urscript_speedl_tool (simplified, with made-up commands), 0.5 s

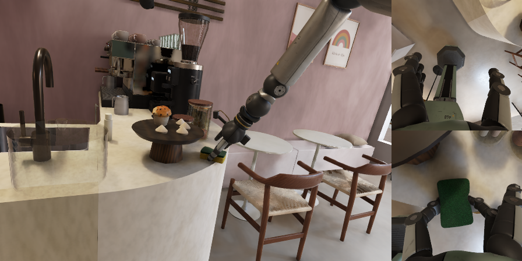R 105 300 769, -45 86 25, 33 -10 94, 41, tips 0 -34 145, 23 95 136, 0 25 147, -23 91 138. L -102 -75 261, 0 100 0, 38 0 92, 126, tips 0 76 145, 23 -74 147, 0 -74 147, -23 -74 147. Camera 322, 4 28 96, 99 -13 0

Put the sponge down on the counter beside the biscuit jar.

right: speedl(in_tool([-0.010, 0.090, 0.004, 0.00, 0.00, 0.00]), a=5)
right: rq_move(203)
right: set_thumb([0.000, 0.002, -0.001])
right: set_index([0.000, -0.003, 0.003])
right: set_middle([0.000, -0.004, -0.002])
right: set_ring([0.000, -0.004, 0.002])
left: speedl(in_tool([0.000, 0.001, 0.000, 0.00, 0.00, 0.00]), a=5)
left: rq_move(0)
left: set_thumb([0.000, 0.000, 0.000])
left: set_index([0.000, 0.000, 0.000])
left: set_middle([0.000, 0.000, 0.000])
left: set_ring([0.000, 0.000, 0.000])
